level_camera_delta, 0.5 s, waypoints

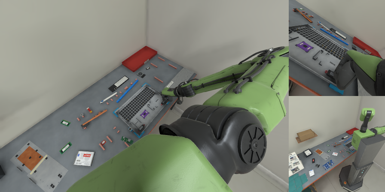R 147 634 346, -2 100 -8, -76 3 65, 0, tips 23 45 82, 17 49 125, 6 44 77, -10 40 68. Base. Camera 671, 0 86 52, 100 0 0

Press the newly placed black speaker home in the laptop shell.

R500519500t499499499i500499500m501500497r500500499 B500500500
